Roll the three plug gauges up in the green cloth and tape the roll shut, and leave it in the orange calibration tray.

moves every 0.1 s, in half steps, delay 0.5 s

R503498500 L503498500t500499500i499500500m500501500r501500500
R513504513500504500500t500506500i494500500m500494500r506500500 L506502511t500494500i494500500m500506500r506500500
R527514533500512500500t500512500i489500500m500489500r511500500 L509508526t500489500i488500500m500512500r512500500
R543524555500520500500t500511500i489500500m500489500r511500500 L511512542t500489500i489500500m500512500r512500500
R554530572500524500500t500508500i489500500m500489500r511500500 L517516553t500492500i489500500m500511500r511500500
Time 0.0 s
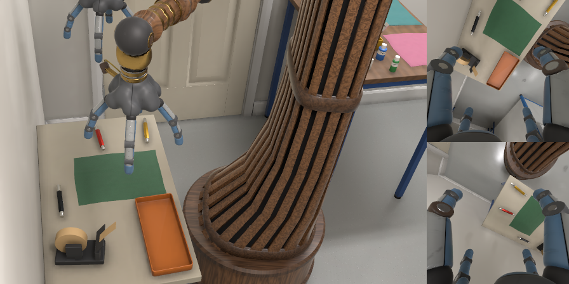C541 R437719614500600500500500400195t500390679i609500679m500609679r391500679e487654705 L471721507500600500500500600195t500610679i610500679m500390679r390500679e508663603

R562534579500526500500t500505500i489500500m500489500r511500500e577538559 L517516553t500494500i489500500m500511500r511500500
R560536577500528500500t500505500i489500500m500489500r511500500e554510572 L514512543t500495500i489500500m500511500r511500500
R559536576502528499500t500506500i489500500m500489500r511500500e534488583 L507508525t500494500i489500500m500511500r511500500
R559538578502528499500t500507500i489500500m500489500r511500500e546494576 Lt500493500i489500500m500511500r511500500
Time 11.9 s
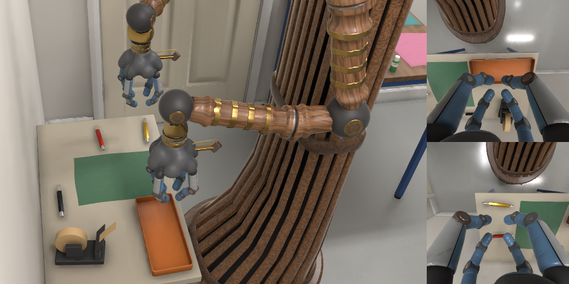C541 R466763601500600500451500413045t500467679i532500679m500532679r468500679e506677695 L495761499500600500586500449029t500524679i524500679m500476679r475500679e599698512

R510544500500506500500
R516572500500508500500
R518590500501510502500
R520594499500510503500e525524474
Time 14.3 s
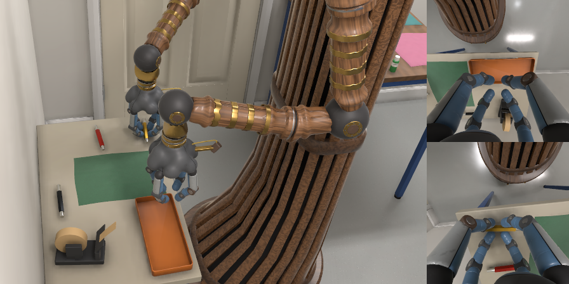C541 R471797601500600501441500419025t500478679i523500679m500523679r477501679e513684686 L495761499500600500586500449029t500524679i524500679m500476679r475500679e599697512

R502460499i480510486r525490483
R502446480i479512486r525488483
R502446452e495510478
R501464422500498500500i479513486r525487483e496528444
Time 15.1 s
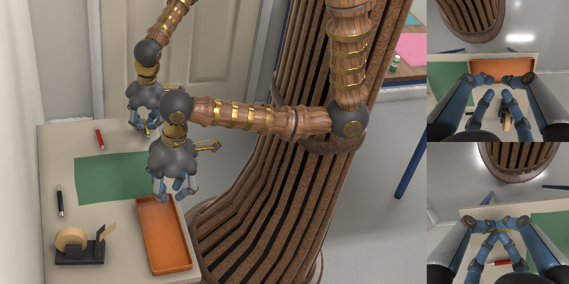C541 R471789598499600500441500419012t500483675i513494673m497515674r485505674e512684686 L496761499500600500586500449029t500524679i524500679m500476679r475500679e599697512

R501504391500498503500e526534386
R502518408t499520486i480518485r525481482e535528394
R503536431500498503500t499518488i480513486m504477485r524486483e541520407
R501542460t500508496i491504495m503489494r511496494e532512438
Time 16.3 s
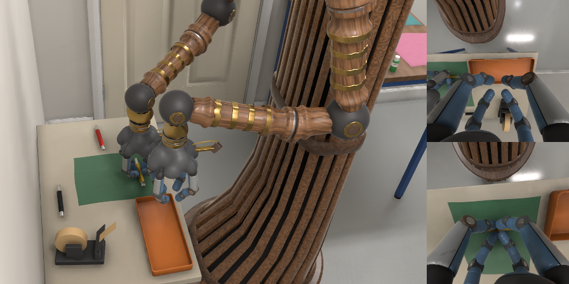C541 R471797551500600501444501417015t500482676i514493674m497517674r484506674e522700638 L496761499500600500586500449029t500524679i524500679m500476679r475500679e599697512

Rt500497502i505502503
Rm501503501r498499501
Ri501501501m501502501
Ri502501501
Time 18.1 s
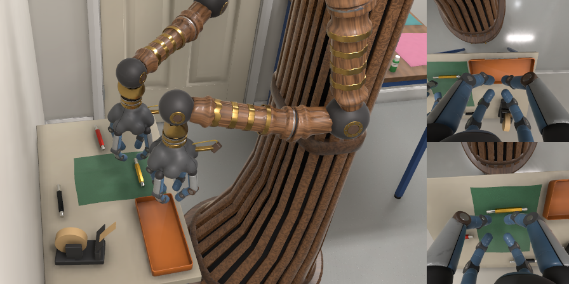C541 R459779561500600500448500415045t500468679i533500679m500532679r468500679e514697649 L496761499500600500586500449029t500524679i524500679m500476679r475500679e599697512

R436478552500492503500
R452482539500494503500
R473488524
R492494509500498500500
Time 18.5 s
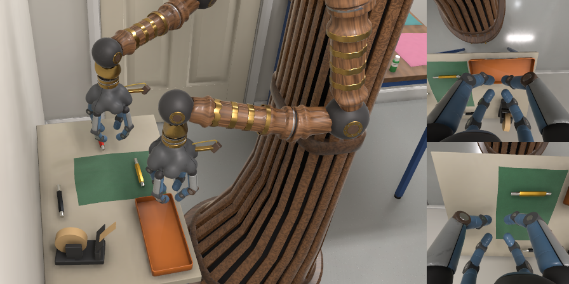C541 R442774575501600500455500411045t500468679i533500679m500533679r467500679e505693657 L496761499500600500586500449029t500524679i524500679m500476679r475500679e599697512

hold
hold
R510526502
R516554507
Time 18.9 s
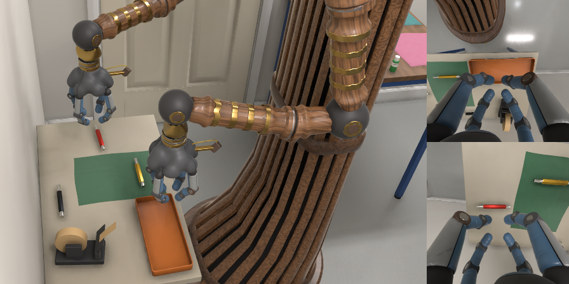C541 R429770585500600500460500409045t500468679i533500679m500533679r467500679e500690661 L496761499500600500586500449029t500524679i524500679m500476679r475500679e599697512

R523576512
R526586513
R522580508
R512564505
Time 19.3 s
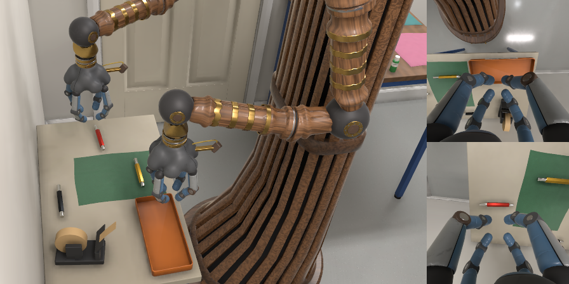C541 R428770585500600500460500408045t500468679i533500679m500533679r467500679e500690661 L496761499500600500586500449029t500524679i524500679m500476679r475500679e599697512

R507546502
R504532502t500502500i496500500m500497500r502500500
R503518500t500508500i491500499m500492500r508500500
R501508502t500511500i488500500m500488500r511500500
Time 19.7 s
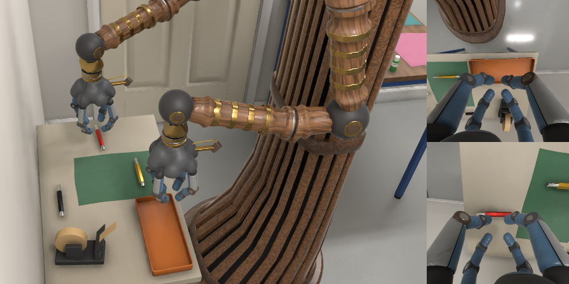C541 R433788588500600500460500408045t500468679i533500679m500533679r467500679e504692659 L496761499500600500586500449029t500524679i524500679m500476679r475500679e599697512

R501508502t500511500i489500500m500488500r511500500
Rt500504498i493500497m500493497r507500497
Rt500511492i482501488m501482488r518500488
Rt500520486i470501478m501470478r530499479
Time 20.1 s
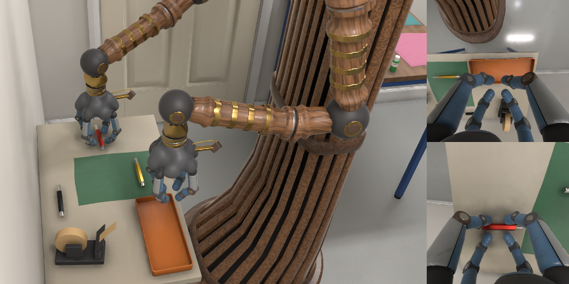C541 R434797588500600500460500408042t500469679i530500679m500531679r468500679e505693657 L496761499500600500586500449029t500524679i524500679m500476679r475500679e599697512

Rt500521487i470503479m503469479r529497480
Rt500520488i477507485m506474483r524493485
R503498500t500519488r523492485
R503476500i479510486m507475483r523491484
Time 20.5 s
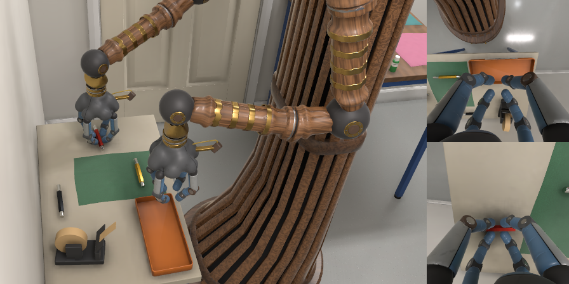C541 R434797588500600500460500408023t500478678i520499678m499521678r479501678e505693657 L496761499500600500586500449029t500524679i524500679m500476679r475500679e599697512

R503452497500500500500i479511485r523490484
R516442482500504500500
R534450459500506500500i479513485r524488484
R552470434500508500500
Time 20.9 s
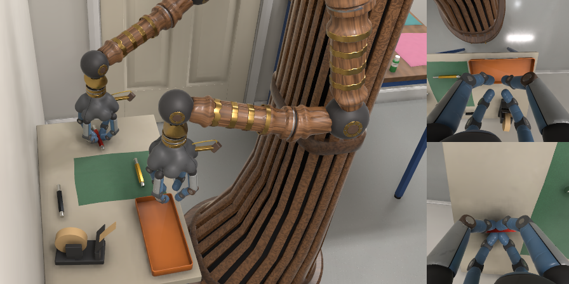C541 R434798588500600500460500408014t500482675i512494672m496515674r484505673e505693657 L496761499500600500586500449029t500524679i524500679m500476679r475500679e599697512

R562492418502512499500i479515485m508476484r524486484
R566502410502512499500
R564504411500512500500t499518488i479517485r523484484
R564502414500512500500
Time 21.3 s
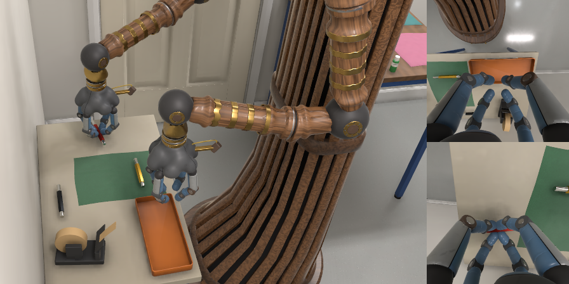C541 R436788585500600500458500409012t500483675i512494673m497515674r485505673e508694658 L496761499500600500586500449029t500524679i524500679m500476679r475500679e599697512

R562506418500512500500t499519487i479518484m509476483r524483482
R552524434498508501500t499519487i479519484r524482482
R537540454498506501500t499514491i482511488m507481488r520489487
R518542478t500505498i494504497m503493497r506496497
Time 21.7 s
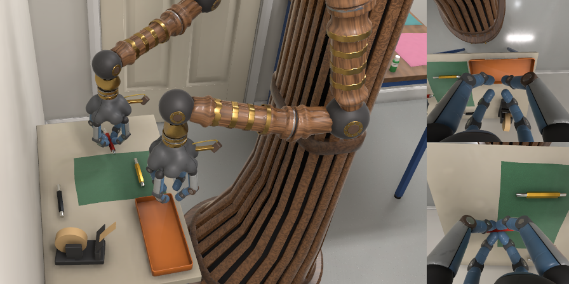C541 R447786570500600500452500412012t500483675i513494673m497515674r485505674e512697649 L496761499500600500586500449029t500524679i524500679m500476679r475500679e599697512

R503536495t500499500i501500500m500501500r499500500
R497520503t500498500i501500500m500501500r499500500
Rt500498500i502500500m500502500r498500500
Rt500498500i503500500m500502500r497500500
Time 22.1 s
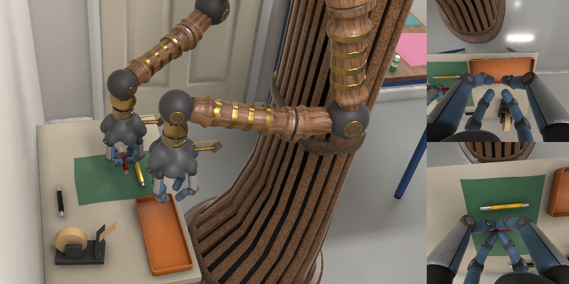C541 R461791551500600500444501417012t500483674i513494673m497515674r485505674e518699635 L496761499500600500586500449029t500524679i524500679m500476679r475500679e599697512

Rt500494501i509502502m501506501r494499501
Rt500490503i513504504m502511503r489496503
Ri512505504m503510503r490496504
Ri508504503m502507503r493497503
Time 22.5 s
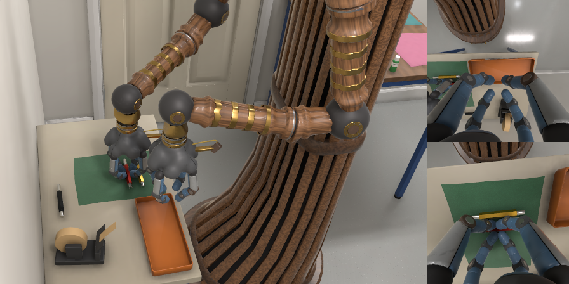C541 R462797549500600500444500417015t500482675i514493674m497516674r483505674e517699633 L496761499500600500586500449029t500524679i524500679m500476679r475500679e599697512

Rt500498501m501504502
Ri503501501r498499501
hold
hold
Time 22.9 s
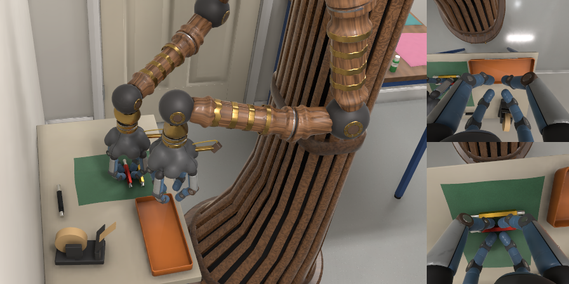C541 R462797549500600500444500417028t500475676i522495675m498523676r477504676e517699633 L496761499500600500586500449029t500524679i524500679m500476679r475500679e599697512

hold
hold
R501476502i500501500e499500506 L475502507t500506500i506500500m500494500r495500500
R501452504t500502500i498501500m501498500r502499500e503500510 L446506513t500508500i509500500m500492500r492500500
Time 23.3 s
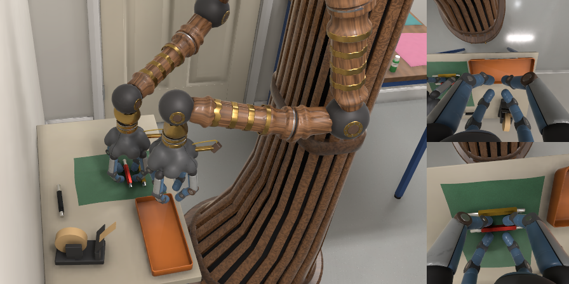C541 R462797549500600500444500417039t500470678i529499678m499529678r471501678e517699633 L496761499500600500586500449029t500524679i524500679m500476679r475500679e599697512

R500444513t500504500i496500500m501495500r505500500e493498526 L433506516
R501444523t500504500e467492548 L431506517
R501446533t500501500i499500500m500499500r501500500e447482564 L430504519t500501500
R504454556502498499500t500509495i486500493m500486493r514500493e445476581 L424506518498498501500
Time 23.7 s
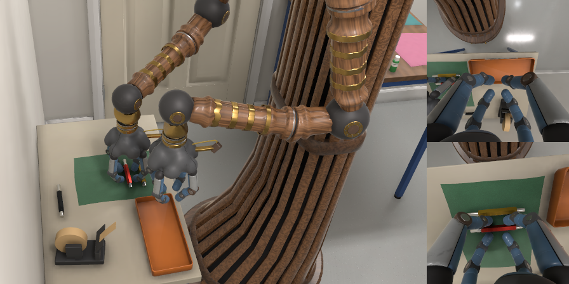C541 R462796549500600500444500417040t500470679i531499678m499530679r470500679e517699634 L495761499500600500586500449030t500525679i524500679m500475679r475500679e597698512

R508464576t500502500i498500500m500499500r501500500e461474591 L416508520
R507468590500496497500t500503499i494500498m500494498r506500498e476474597 L407508522
R506466596t500509495i486500492m500486492r514500492 L401508521
R509464599502496499500t500497502i504500502m500505502r496500502 L398508521
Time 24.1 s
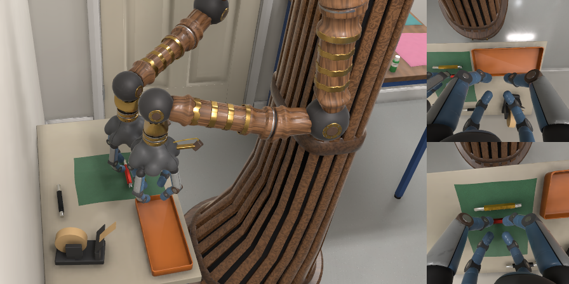C541 R462784552499600500444499417032t500474679i527500679m500526679r474500679e512697644 L480763502501600500586500449045t500532679i533500679m500468679r468500679e581701513

R509464599t500495504i508500505m500509505 L398508521501498502500
R509466599500498497500t500493504m500511506 L398508521
R507466597500498497500e508456586 L398508521
R507464597502496496500e513454582 L400508520
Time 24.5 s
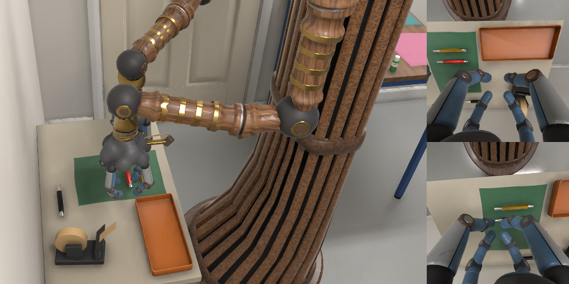C541 R463776568499600500446499416021t500478677i520500676m500519676r481500676e506691666 L460765506501600500586499450045t500533679i533500679m500468679r467500679e561701515

R509464596 L403510520500498503500
R507470582502498499500e500448572 L416508517
R504478561e492454556 L433504513
R505486535502498499500 L460502504
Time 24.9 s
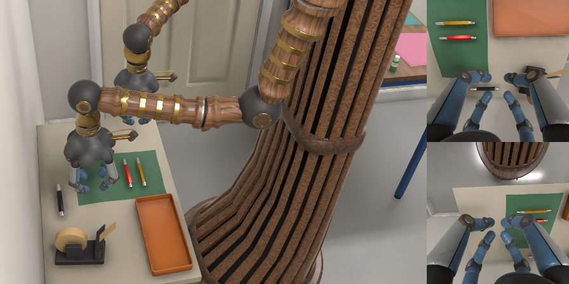C541 R464769590499600499447499415028t500476679i524500679m500524679r476500678e506681687 L437767511501600500587499450045t500533679i533500679m500468679r467500679e538697518

R502492512 L470496501
Lm498497501
R496502498 Lm498495501
R499502498 Lm497494502
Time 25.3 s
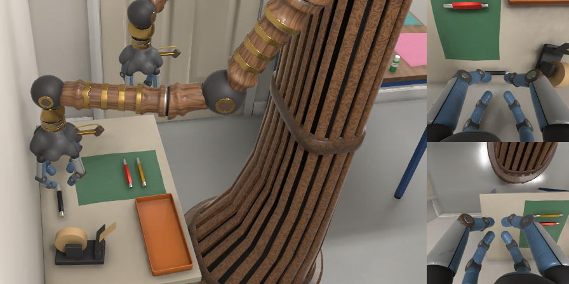C541 R466762609499600500449499414029t500475679i525500679m500524679r475500679e508670703 L418770516500600500588500452045t500533679i533500679m500468679r467500679e524692519

Lm496492502
R500500500 Lm495491502r499498500
R497502500 Lm495490502
Lm495489502r499497500
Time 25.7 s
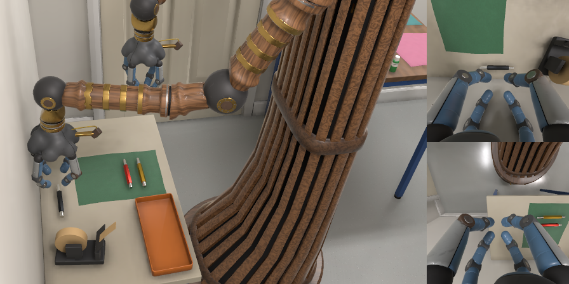C541 R466760612500600500450500414029t500475679i525500679m500524679r475500679e507669705 L416771516493600500588506453041t500533679i533500679m502472678r467501679e525692519

R499500498 Lm494488502
Lm494488502
Lm494487503r498497501
L484494503m493486503
